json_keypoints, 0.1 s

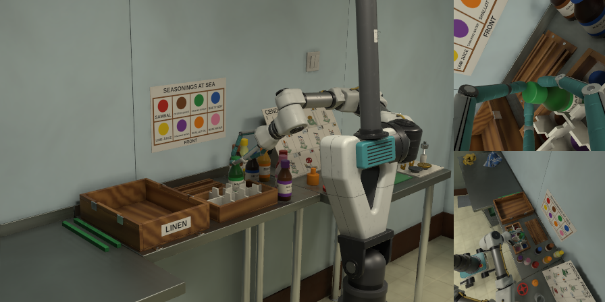R 608 -42 989, 80 13 -58, -57 -8 -81, 24, tips 0 -11 199, 19 9 201, -20 11 201. Base. Camera -880 1228 1555, 74 -61 -27, -64 -77 1
{"arm": {"points": [511.1, -57.0, 1058.4, 620.3, -39.7, 1007.0, 594.9, -43.4, 970.8], "thumb": [0.0, -11.4, 199.2], "index": [19.4, 9.3, 201.0], "middle": [-20.2, 10.8, 201.4]}, "base": [0.0, 0.0, 0.000]}

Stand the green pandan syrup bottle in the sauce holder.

{"arm": {"points": [510.8, -57.0, 1042.0, 615.9, -40.2, 984.6, 598.8, -42.7, 960.3], "thumb": [0.0, -10.6, 198.8], "index": [5.4, 3.8, 196.7], "middle": [-6.7, 6.2, 197.8]}}
